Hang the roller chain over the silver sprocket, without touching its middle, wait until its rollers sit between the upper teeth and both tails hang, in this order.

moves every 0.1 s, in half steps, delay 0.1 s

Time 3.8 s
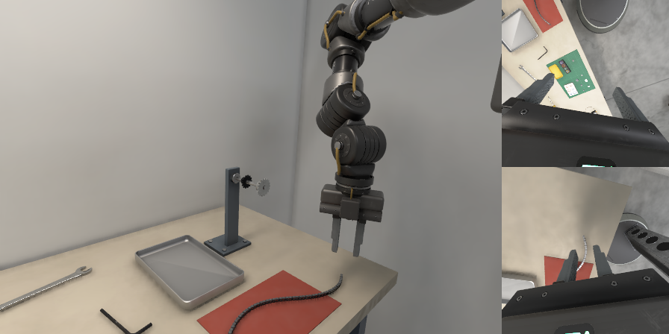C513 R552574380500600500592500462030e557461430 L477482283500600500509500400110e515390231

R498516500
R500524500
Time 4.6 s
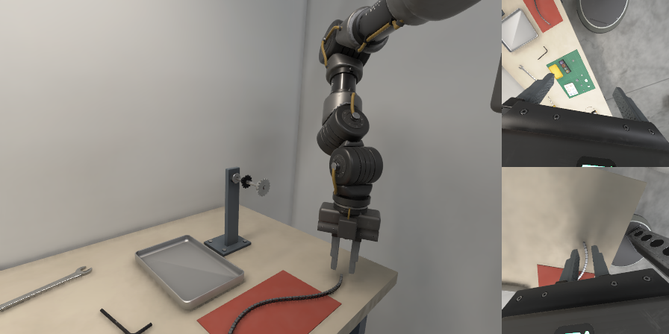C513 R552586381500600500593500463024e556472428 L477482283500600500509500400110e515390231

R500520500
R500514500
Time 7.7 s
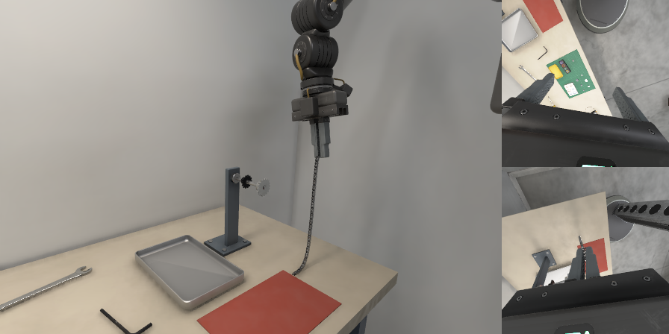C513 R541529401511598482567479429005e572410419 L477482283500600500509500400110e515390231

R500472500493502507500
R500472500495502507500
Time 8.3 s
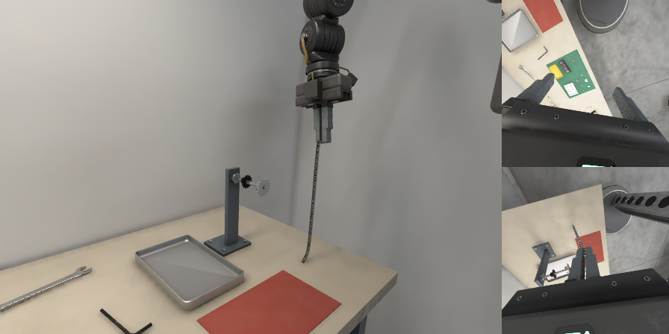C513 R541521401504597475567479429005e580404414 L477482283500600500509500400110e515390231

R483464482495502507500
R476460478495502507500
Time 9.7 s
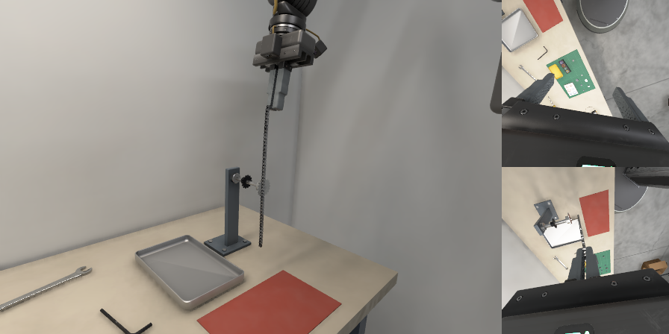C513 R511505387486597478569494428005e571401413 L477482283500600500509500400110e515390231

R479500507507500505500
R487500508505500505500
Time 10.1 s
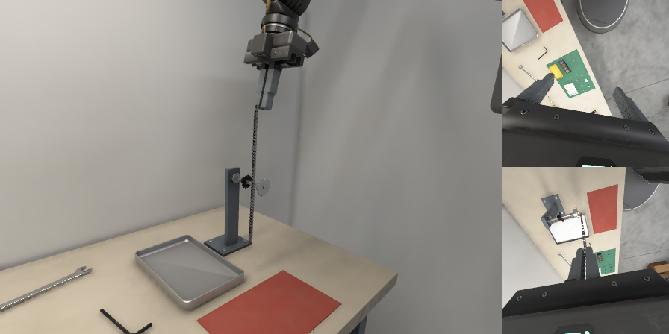C513 R507505389483597482569499428005e570401413 L477482283500600500509500400110e515390231

R498498502502500502500e495494497
Re499494496
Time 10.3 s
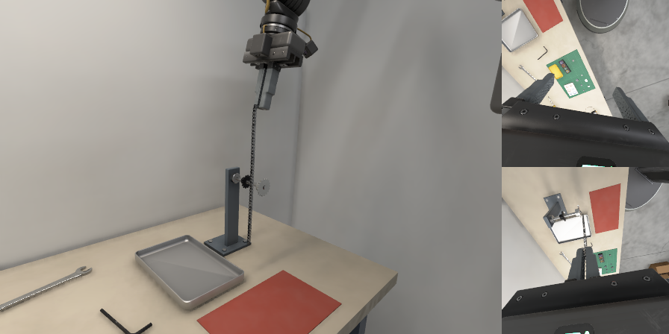C513 R507505389482597483569500428005e570401413 L477482283500600500509500400110e515390231

hold
R500500500
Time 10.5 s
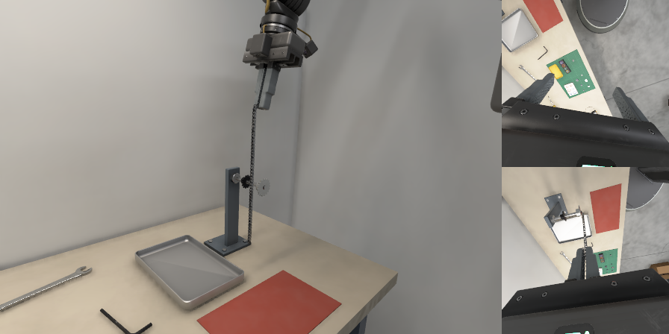C513 R507505389482597483569500428005e570401413 L477482283500600500509500400110e515390231

hold
hold
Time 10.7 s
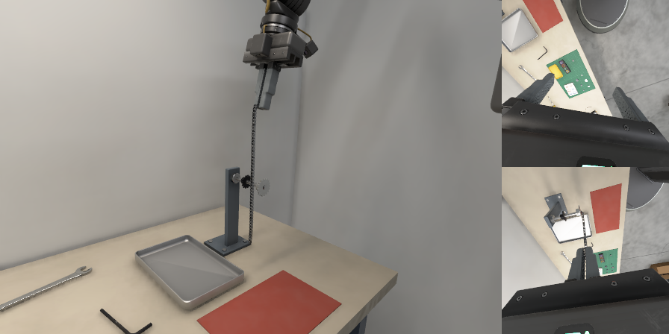C513 R507505389482597483569500428005e570401413 L477482283500600500509500400110e515390231

hold
hold
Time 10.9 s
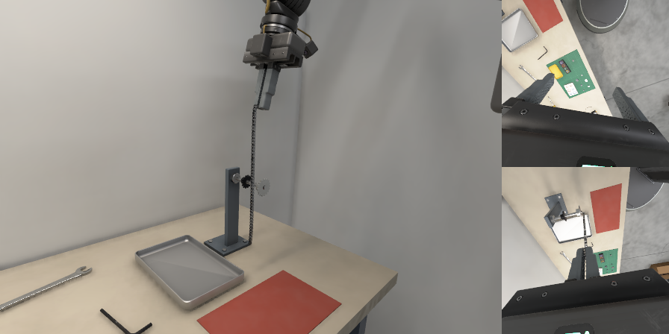C513 R507505389482597483569500428005e570401413 L477482283500600500509500400110e515390231

hold
hold
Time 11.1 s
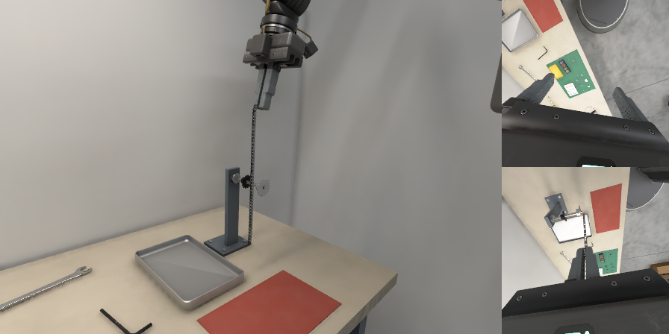C513 R507505389482597483569500428005e570401413 L477482283500600500509500400110e515390231

hold
hold
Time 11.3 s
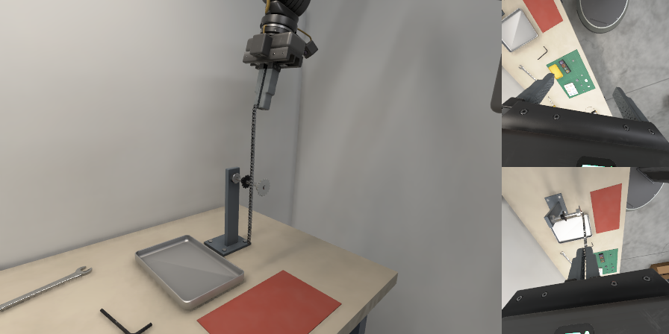C513 R507505389482597483569500428005e570401413 L477482283500600500509500400110e515390231

hold
hold
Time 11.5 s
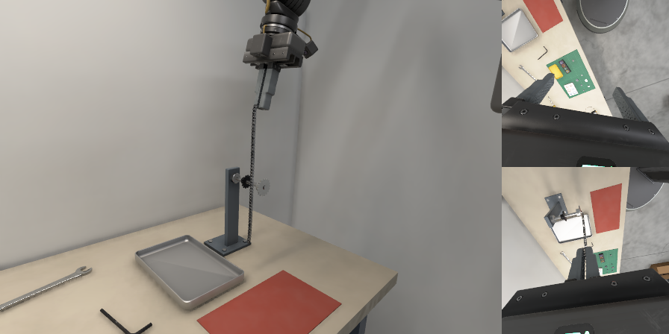C513 R507505389482597483569500428005e570401413 L477482283500600500509500400110e515390231

hold
hold
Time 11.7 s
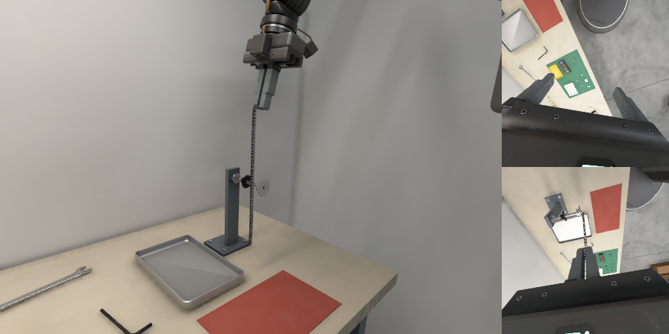C513 R507505389482597483569500428005e570401413 L477482283500600500509500400110e515390231

hold
R500500500
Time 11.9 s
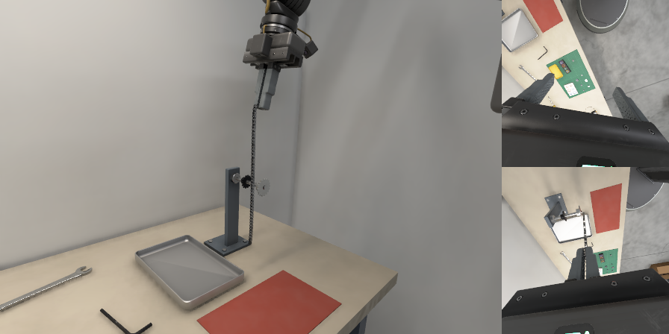C513 R507505389482597483569500428005e570401413 L477482283500600500509500400110e515390231

hold
R498500500
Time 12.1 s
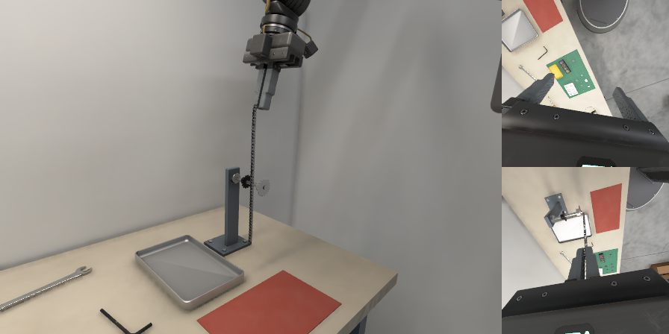C513 R507505389482597483569500428005e570401413 L477482283500600500509500400110e515390231

R498500502
R500500502500502498500
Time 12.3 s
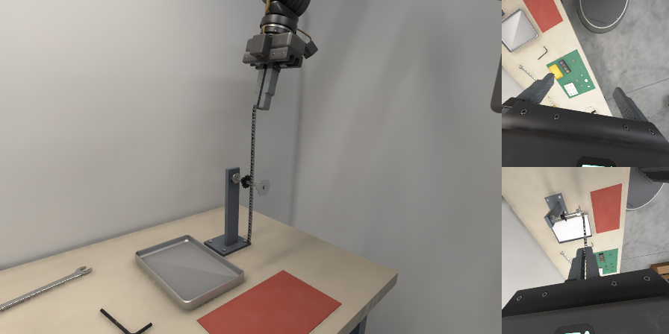C513 R507505389482597483569500428005e569401413 L477482283500600500509500400110e515390231

R503500504
R505500505
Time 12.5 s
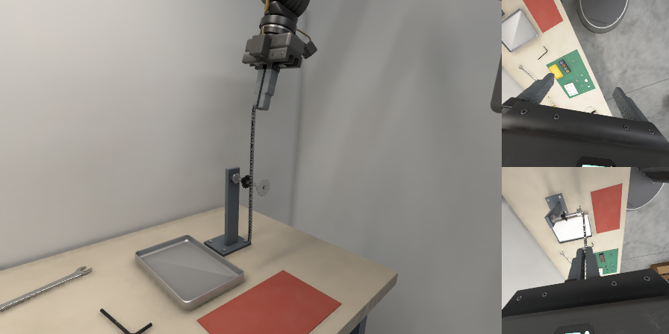C513 R507505390482597483568500427005e569401413 L477482283500600500509500400110e515390231

R507500507
R511500508
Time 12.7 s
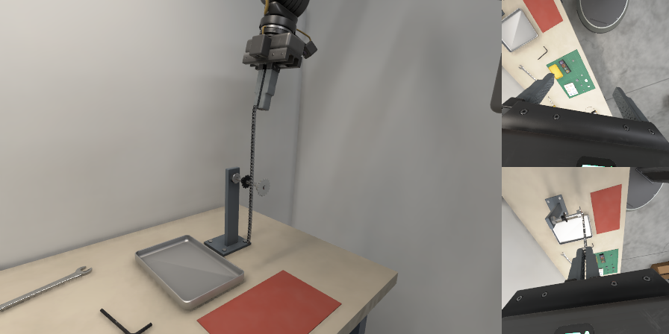C513 R507505390483597483568500427005e570401413 L477482283500600500509500400110e515390231

R514500512
R516500514
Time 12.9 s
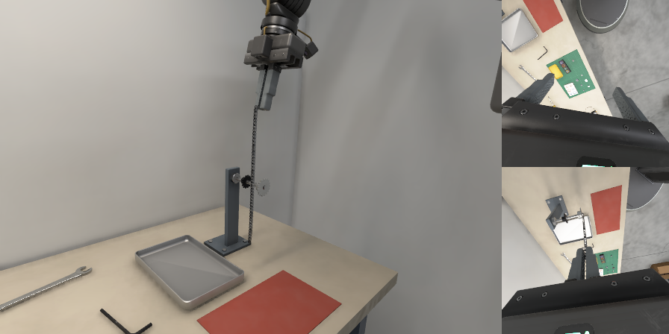C513 R508505391483597483568500427005e571401413 L477482283500600500509500400110e515390231

R519500515
R519500517
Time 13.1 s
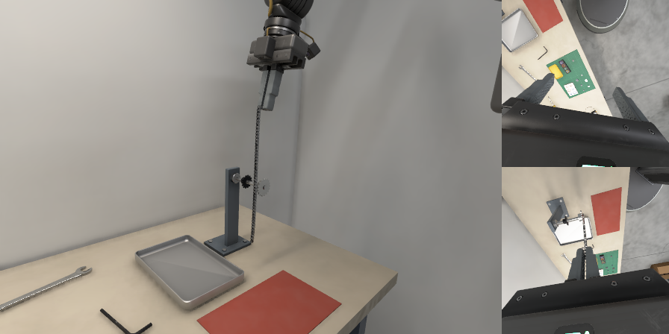C513 R510505393482597483568500427005e573401413 L477482283500600500509500400110e515390231

R519502517
R517502516
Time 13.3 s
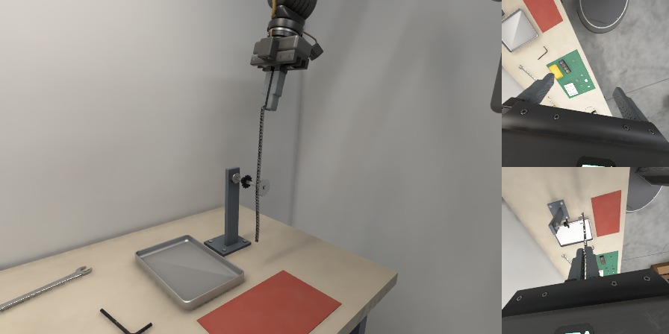C513 R512505395482597483568500427005e575401412 L477482283500600500509500400110e515390231

R516502514
R514500512
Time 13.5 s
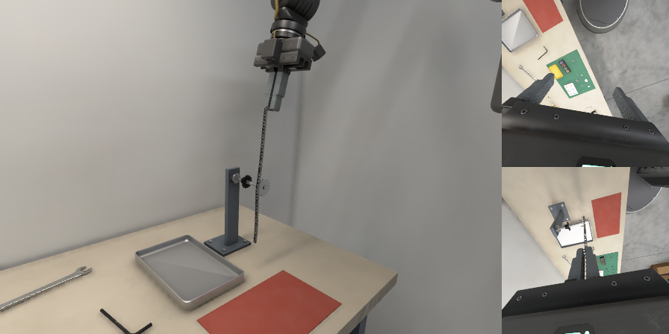C513 R513506396483597483568500427005e577401412 L477482283500600500509500400110e515390231

R512500510
R507502507
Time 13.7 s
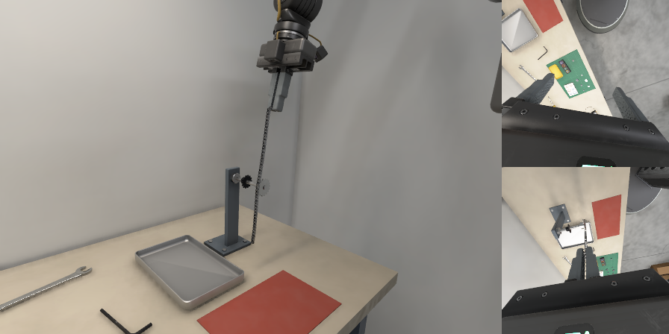C513 R514506397483597483568500427005e578400412 L477482283500600500509500400110e515390231

R505502503
R502500502
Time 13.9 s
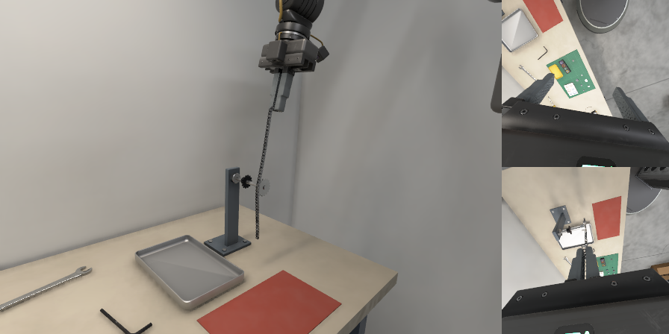C513 R515506398483597483568500427005e578401412 L477482283500600500509500400110e515390231

hold
hold
